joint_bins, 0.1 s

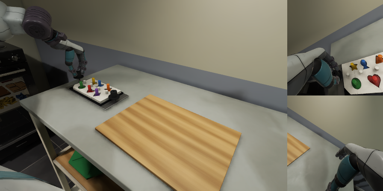R joints 10 66 83 126 80 -114 25, 383 -622 231, 1 0 -100, 94 -34 0, 119, tips 21 -14 152, 30 130 154, 6 130 155. L joints 150 58 -109 117 69 -65 62, 751 222 76, 0 0 -100, -100 5 0, 17, tips 21 -37 153, 34 -74 154, 9 -76 154. Torso joints 277. Camera 175 -281 362, 83 24 -51, 29 -96 3

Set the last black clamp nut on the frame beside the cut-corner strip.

128 128 128 128 128 128 128 255 128 128 128 128 128 128 128 128 128 128 128 128 128 128 128 128 5 128 128 128 128 128 128 128 128 128 128
